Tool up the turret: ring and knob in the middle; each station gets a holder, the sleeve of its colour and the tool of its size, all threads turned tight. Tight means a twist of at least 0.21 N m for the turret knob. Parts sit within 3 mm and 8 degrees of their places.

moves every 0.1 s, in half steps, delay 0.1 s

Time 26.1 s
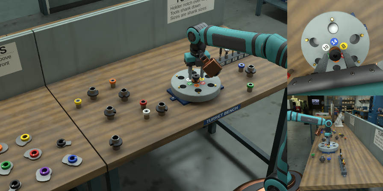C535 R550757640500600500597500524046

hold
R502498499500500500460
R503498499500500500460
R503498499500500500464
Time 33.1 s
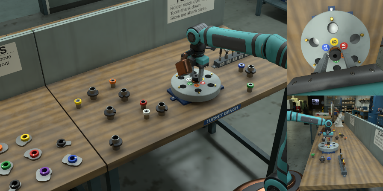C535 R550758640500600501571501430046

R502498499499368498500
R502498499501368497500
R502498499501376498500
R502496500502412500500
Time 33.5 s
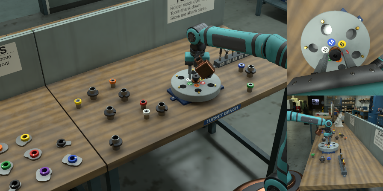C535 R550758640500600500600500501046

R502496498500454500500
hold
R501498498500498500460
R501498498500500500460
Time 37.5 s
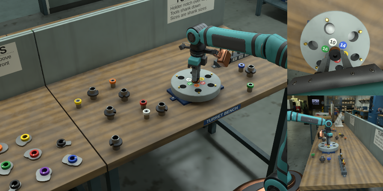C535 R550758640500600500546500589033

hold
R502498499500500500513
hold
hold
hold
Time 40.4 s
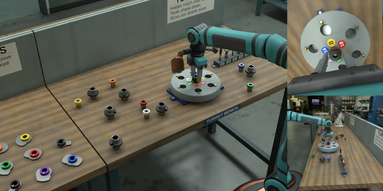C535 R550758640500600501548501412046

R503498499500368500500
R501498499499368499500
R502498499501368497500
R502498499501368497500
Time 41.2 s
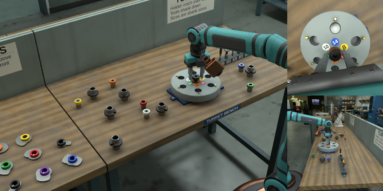C535 R550758640499600500596501527046

R501498498500500500460
R503498499500500500460
R503498499500500500460
R501498498500500500490
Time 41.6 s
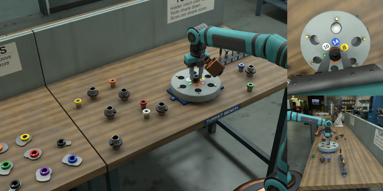C535 R550758640500600500595500530033

R501498498500524500490
R501498498500566500490
R501498498500604500500
R502498498500624500500
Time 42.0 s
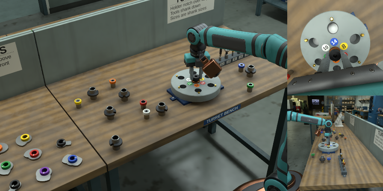C535 R550758640500600500600500509033

R502498500500630500500
R502498500500632502500
R502498499499632503500
R502498499499632503500
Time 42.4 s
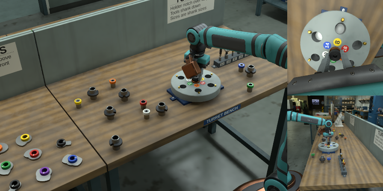C535 R550758640500600500578500437033

R501498499499632501500
R501498498499632502500
R501498498499632502500
R500498498500632502500
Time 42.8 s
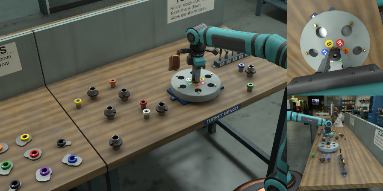C535 R550758640500600500511500401033

R502498498500632502500
R502498500500632502500
R502498499501632502500
R502498499501632502500
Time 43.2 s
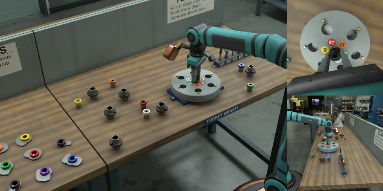C535 R550758640500600500438500422033

R501498499501632501500
R501498498502632501500
R501498498501632503500
R500498498500632502500
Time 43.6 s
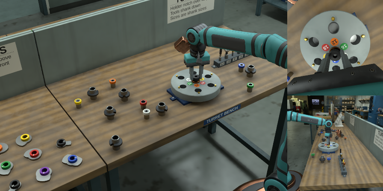C535 R550759640500600500401500489033

R502498498500634502500
R502498498500634502500
R502498499501632502500
R502498499500632500500
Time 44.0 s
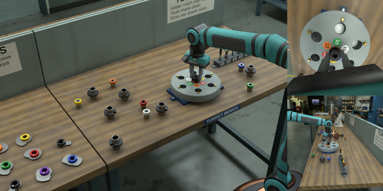C535 R550759640500600500422500563033

R501498499499632501500
R501498498499632502500
R501498498499632502500
R500498498500632502500
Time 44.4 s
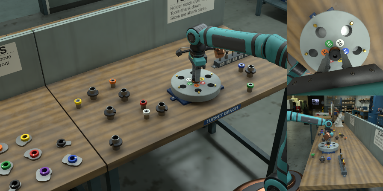C535 R550759640500600500489500599033

R500498498500608502500
R502498498500568500500
hold
hold
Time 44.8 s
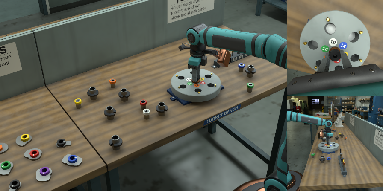C535 R550759640500600500545500589033

hold
hold
R502498499500500500513
hold
hold
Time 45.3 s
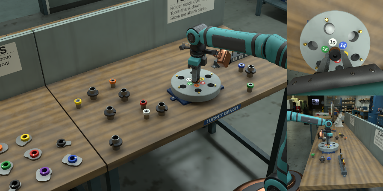C535 R550759640500600500547500589044

hold
R502498499500476500500
R502496499500434500500
R501496497500396500500
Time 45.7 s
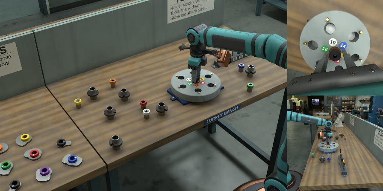C535 R550759640500600500540500591046

R499498498500376500500
R500498498500370500500
R502498500502368500500
R502498498502368500500
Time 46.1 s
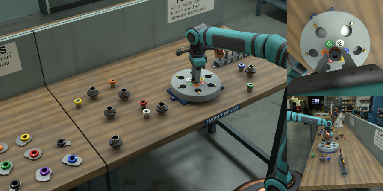C535 R550759640500600500470500596046

R503498499502368501500
R501498498500368500500
R501498499501368499500
R502498499502368499500
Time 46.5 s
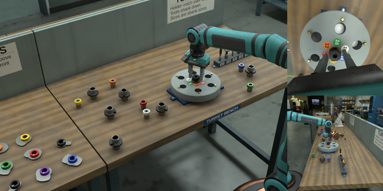C535 R550759640500600500412500547046

R501498497502368499500
R502498498500368500500
R502498498500368500500
R502496500500368500500
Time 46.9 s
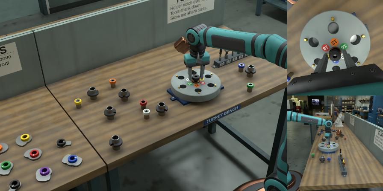C535 R550759639501600500404501470046

R502496501500368500500
R501498498500368500500
R501498499500368500500
R502498499500368500500
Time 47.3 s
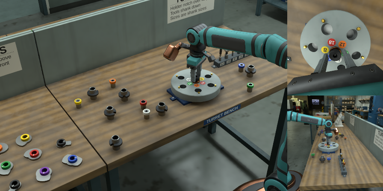C535 R550759640500600501453501412046

R502498499500368500500
R502498498500368500500
R502498498500368500500
R500496498500368498500
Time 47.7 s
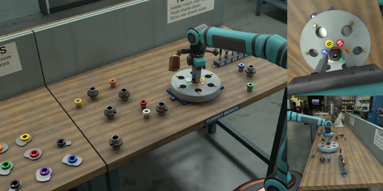C535 R550759640500600501530501405046

R500498500499368497500
R500498500499368497500
R501498499499368499500
R502498499500368500500
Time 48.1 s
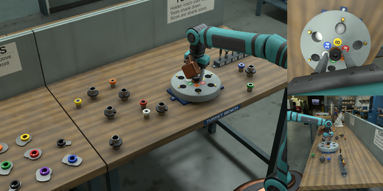C535 R550759640500600500589500453046

R502498499500368500500
R502498500502390498500
R502498498500432498500
hold
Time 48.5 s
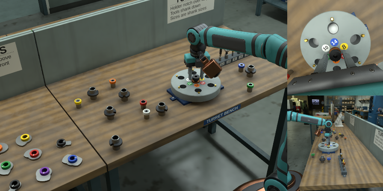C535 R550759640500600500597500524046

R501498498500494500500
R503498499500500500460
R503498499500502500460
R503498499500500500460
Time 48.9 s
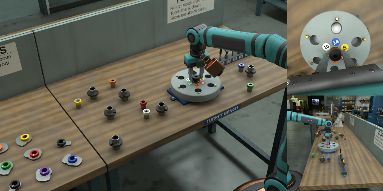C535 R550759640500600500595500530033

R501498498500500500490
R501498498500522500490
R501498498500564500490
R501498498500600500500
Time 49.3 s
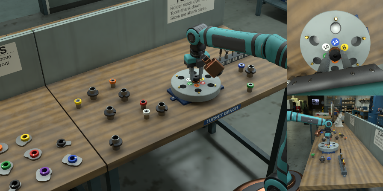C535 R550759640500600500597500524033

R500498498500620500500
R502498498500626502500
R502498498500628502500
R502498499501628502500
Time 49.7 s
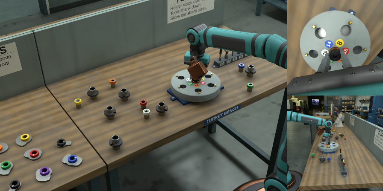C535 R550759640500600500590500456033

R502498499501626502500
R501498499500626503500
R501498498500626503500
R501498498501628503500
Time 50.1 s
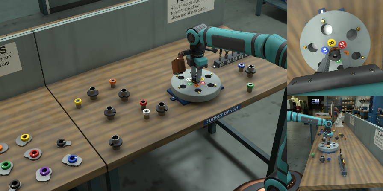C535 R550759640501600500544500410033

R501498498501628502500
R500498498500628502500
R500498498500628502500
R502498499501628502500
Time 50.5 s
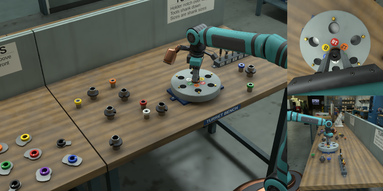C535 R550759640500600500462500408033

R502498499501626502500
R502498499501626502500
R501498498502626501500
R501498498502628501500
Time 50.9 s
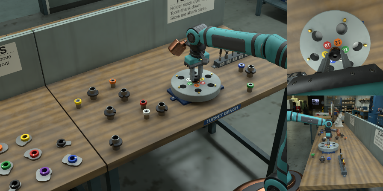C535 R550759640500600500409500459033

R501498498499628502500
R500498498500628502500
R502498500500628502500
R502498500500628502500
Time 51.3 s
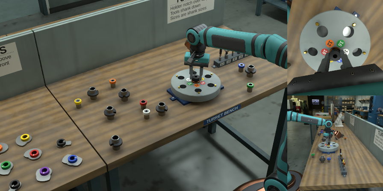C535 R550759640500600500406500533033

R502498499501626502500
R502498499500606500500
R501498499500568500490
R501498498500530500490
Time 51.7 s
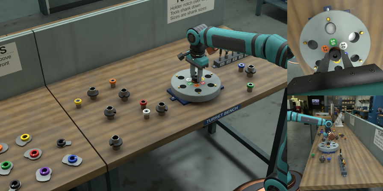C535 R550759640500600500447500585036

R501498498502508501490
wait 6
R499498497
hold
hold
R499498497499500502516
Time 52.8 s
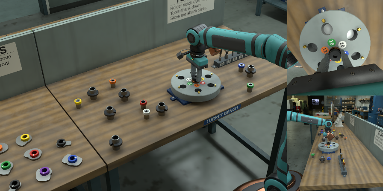C535 R550759640500600500454500589035

hold
hold
hold
R503486499
R503466499
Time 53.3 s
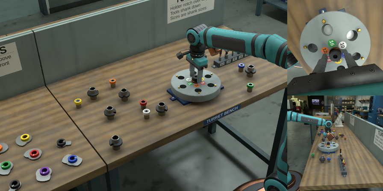C535 R550759639500600500454500589051

R490438497500498500497
R471412496500494500500
R438412493500486500500
R404438490500480500500
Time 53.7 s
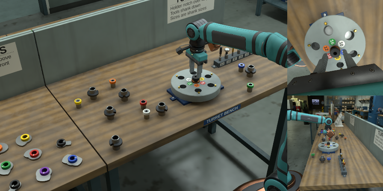C535 R549753639500600500453500588048

R376474488500474500500
R363500487500470500500
R360512487500468500500
R360514485500468500500
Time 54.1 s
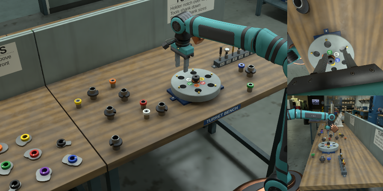C535 R530744638500600500441500581048

R360514485500468503500
R360514485500468503500
R361516487500466503500
R362516486500468500500
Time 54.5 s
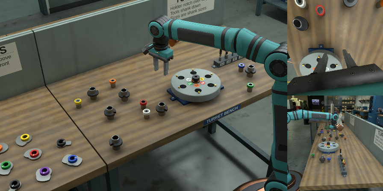C535 R505746636500600500427500568048

R361516486500468500500
R362514486498468501500
R363514487499468503500
R363514487499468503500
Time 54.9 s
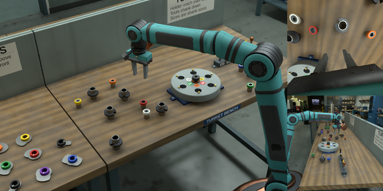C535 R481749633501600500415501553048

R363514486501468502500
R362514487501468502500
R362516487500470500500
R363514487499472503500
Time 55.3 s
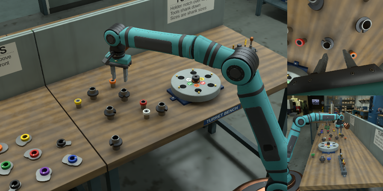C535 R457752631501600501407500535048

R370514487499478503500
R387514488499484502500
R413514490
R443516494
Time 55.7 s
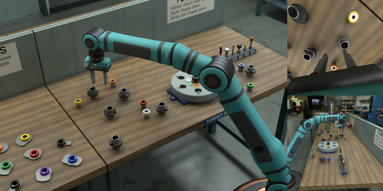C535 R435755629500600500402500522048

R471512498
R489506498
hold
hold
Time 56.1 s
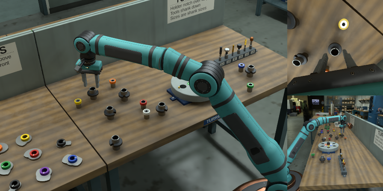C535 R427758629500600500402500520048

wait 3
R504496499
hold
hold
R506508501
R508520500
R508528500
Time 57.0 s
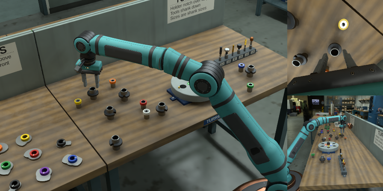C535 R427758629500600500402500520048

R504530499
R502524500
R502518500
R502508500
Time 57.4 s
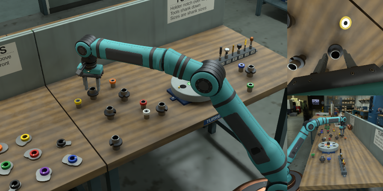C535 R427764629500600500402500520048

hold
hold
R504496499502500500460
R504496499502500500460
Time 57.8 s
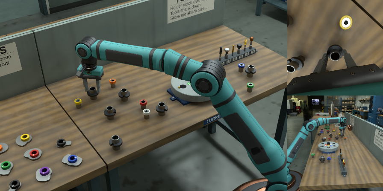C535 R427765629500600500402500520048

R502496500500500500464
hold
R502494500
R506476499
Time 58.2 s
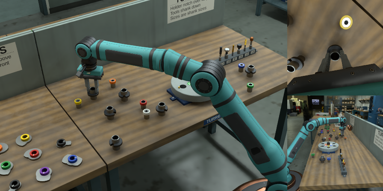C535 R427765629500600500402500520031

R516456501500498500500
R545430509500494500500
R577420517500490502500
R607428524500484502500
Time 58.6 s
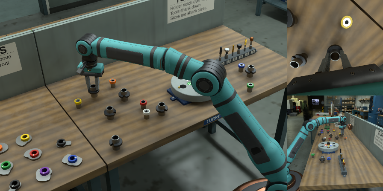C535 R430760629500600500402500519031

R625442528502480502500
R632464532502478500500
R637476532500476498500
R637484533500476498500
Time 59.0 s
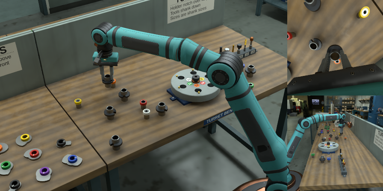C535 R449750634499600500400499509031

R638486531500476500500
R638488530500476500500
R639488531502476500500
R638490532502476500500
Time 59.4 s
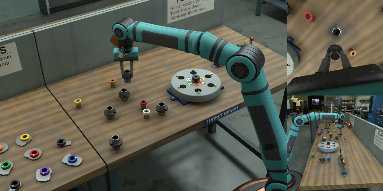C535 R472749640500600500400500494031

R638490531500476500500
R639490533500476500500
R639490532500476498500
R639490531500476498500
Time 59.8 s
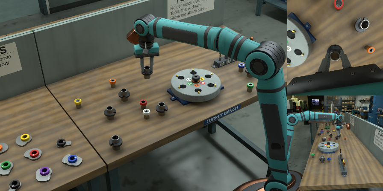C535 R495748645499600500402499480031

R639490530500476498500
R639490531500476500500
R639488532502476501500
R637488533502478501500
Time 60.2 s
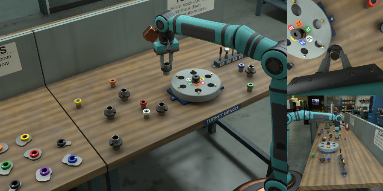C535 R518747651500600500406500466031

R634492531501482498500
R619502528501488498500
R600512524501492498500
R566520516
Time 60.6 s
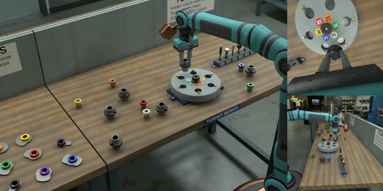C535 R541746656500600500411500455031

R538520509
R517514502
hold
hold
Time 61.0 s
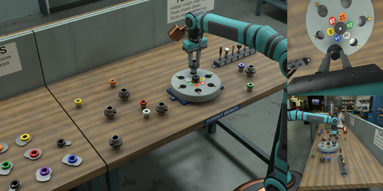C535 R550750659500600500411500454031

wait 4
R498498499
hold
hold
R501496498
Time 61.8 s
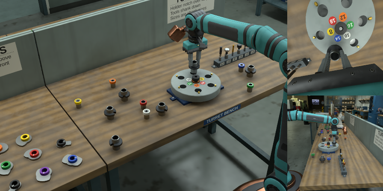C535 R550750659500600501411500454031

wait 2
R501500498
R501504498
R501512498
R501520498
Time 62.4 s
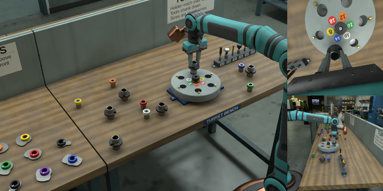C535 R549751659500600501411500454031

R501528498
R501534498
R501530498
R501522498
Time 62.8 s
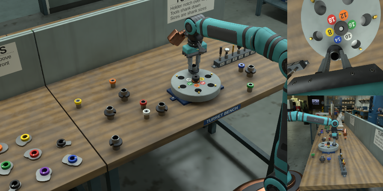C535 R549757659500600500411500454031

R501510498
hold
hold
R503500499500500500517
